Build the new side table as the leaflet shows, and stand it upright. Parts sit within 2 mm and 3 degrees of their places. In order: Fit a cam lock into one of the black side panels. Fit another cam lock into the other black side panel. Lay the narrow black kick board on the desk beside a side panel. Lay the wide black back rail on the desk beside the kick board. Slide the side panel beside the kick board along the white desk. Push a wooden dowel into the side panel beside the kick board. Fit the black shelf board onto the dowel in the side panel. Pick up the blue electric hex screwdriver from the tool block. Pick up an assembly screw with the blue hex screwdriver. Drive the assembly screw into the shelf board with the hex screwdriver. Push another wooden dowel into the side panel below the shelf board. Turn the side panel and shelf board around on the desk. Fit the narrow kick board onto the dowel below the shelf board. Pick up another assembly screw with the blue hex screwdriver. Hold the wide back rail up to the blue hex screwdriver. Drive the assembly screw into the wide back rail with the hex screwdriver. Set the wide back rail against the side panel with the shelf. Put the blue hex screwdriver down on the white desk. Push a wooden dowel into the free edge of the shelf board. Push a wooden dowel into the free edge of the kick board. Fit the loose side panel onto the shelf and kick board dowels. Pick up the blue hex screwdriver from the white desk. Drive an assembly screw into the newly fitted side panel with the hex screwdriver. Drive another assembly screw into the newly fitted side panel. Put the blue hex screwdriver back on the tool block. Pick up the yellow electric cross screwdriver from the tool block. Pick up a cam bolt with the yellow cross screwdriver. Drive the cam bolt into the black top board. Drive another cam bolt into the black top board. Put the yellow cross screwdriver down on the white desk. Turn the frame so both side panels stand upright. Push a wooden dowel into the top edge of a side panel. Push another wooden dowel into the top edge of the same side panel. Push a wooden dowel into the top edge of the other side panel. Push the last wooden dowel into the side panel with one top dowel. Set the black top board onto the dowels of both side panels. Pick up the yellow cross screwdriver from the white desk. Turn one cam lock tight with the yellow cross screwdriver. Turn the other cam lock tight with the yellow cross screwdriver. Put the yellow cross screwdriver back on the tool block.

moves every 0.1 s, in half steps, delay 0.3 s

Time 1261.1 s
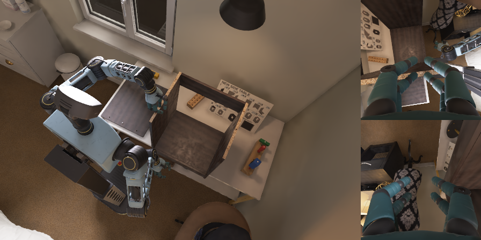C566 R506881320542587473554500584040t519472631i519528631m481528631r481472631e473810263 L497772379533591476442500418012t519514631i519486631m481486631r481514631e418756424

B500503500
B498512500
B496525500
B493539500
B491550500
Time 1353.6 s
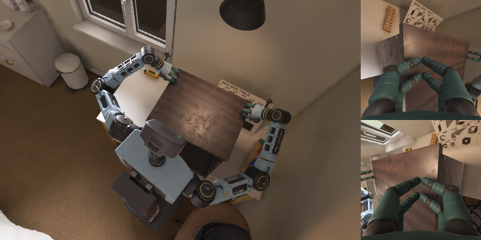C566 R609777381454575548569564466000t518493630i519508629m481506628r481491631e610771291 L517776428566575491569436467000t518508630i519493629m481494628r481508631e420774405

R444504390488488507500t500497501 L447504387488512505500t500499501i500500501m500494502r500501501e399362420
R446506392486488509500t500499500i500502501m500503501r500500501 L447506387487512506500t500498500i500502500m500496501r500498499e410328398
R446504392486488509500t500501500 L446506389487512506500t500498500r500497499
R448504395488490507500t500502499i500498499m500500499r500504498 L448504397487508506500t500490495i500513493m500510495r500484492
R453504404490490506500t500518489i500474484m500475485r500527481e493486420 L453502406487508503500t500476484i500533476m500533479r500465473
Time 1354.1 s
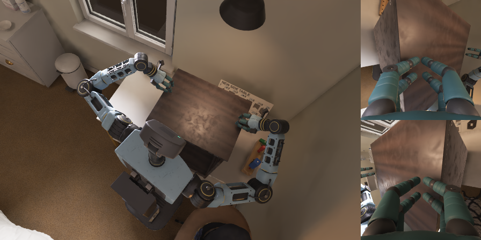C566 R599775363449576541569565466004t518492632i519512630m481512630r481492631e612773277 L507774409564575483568435467001t518508631i519490631m481484630r481511632e406762396

R461506423491490508500t500502500i500498501m500499501r500502500 L461506423490508503500t500473480i500538468m500538473r500462466
R469512445m500503503 L471512443t500480486i500530477m500526484r500476480
R479520465494494505500t500498502i500503502r500496502 L480520464494504502500t500487491i500522485m500517491r500484488
R489526481i500498501m500500501r500499501 L487526482t500504502i500497502m500492504r500509505
R495524491i500497500m500498500 L494524492497502500500t500504502i500496502r500509505
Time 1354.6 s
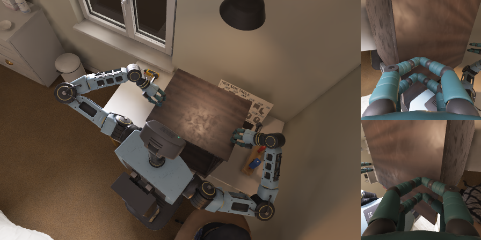C566 R589775343444576533568565466000t518496629i519508629m481509628r481498629e611772259 L498775388559576474569435467000t518503629i519494629m481489627r481499627e394739376

Rt500501500i500496500m500498500 L496516495i500496502r500508504
Ri500498501m500499502 Li500499501m500495503r500504502
R496508498m500500502r500502499 Lm500495503r500501500
R496508498500500500500t500502499m500500502 Li500494501r500502500
Rt500504498i500499499m500500499r500507497 Lm500496503r500501500
